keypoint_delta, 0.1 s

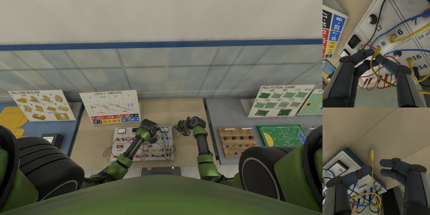R 154 938 282, -3 100 -8, 88 -1 -47, 14, tips 0 -16 129, 12 15 131, -12 15 130. L -106 911 231, -35 92 19, 64 38 -67, 0, tips 0 6 142, 12 -13 147, -12 1 141. Base. Head 0 62. Camera 1024, 0 88 47, 100 0 0

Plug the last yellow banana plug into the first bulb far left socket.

R499526493498500500498501501t500500499i500499500m500500500 L502503502496499495496499496t500480489i500528485m500509495 B500500500
